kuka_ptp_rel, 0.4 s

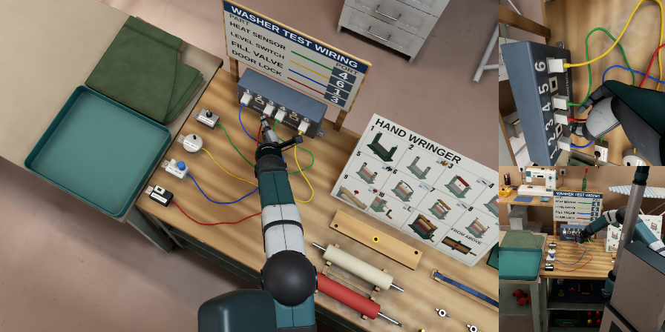R joints -87 59 77 2 164, 106 765 85, -11 97 -20, 21 -17 -96, 13, tips 15 27 124, 15 68 126, 7 43 73. Torso joints 637. Base. Camera 3 245 1337, 3 31 -95, 99 -12 0

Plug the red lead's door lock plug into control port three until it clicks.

PTP_REL {A1 1.96, A2 -3.05, A3 -0.84, A4 13.66, A5 -27.44}
GRIP(11.9)
SET_thumb({thumb_x 0.3, thumb_y 1.3, thumb_z 0.2})
SET_index({index_x 0.4, index_y -1.2, index_z 0.7})
SET_middle({middle_x 0.1, middle_y -0.1, middle_z 2.9})
SET_base({forward -0.2, left 0.0, turn_left 0.05})
